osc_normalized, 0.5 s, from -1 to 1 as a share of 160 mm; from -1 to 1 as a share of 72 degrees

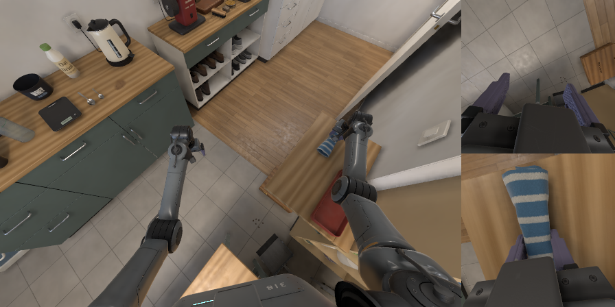R 540 -672 30, 17 -22 -96, -79 -61 0, 42. L 560 125 41, 0 0 -100, 0 -100 0, 94. Base. Camera 217 -10 788, 38 -7 -92, -18 -98 0

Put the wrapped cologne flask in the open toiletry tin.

[0.003, 0.000, 0.056, 0.000, 0.000, 0.000, 0.35, 0.004, -0.003, 0.061, 0.000, 0.000, 0.000, -1.00, 0.000, 0.000, 0.000]
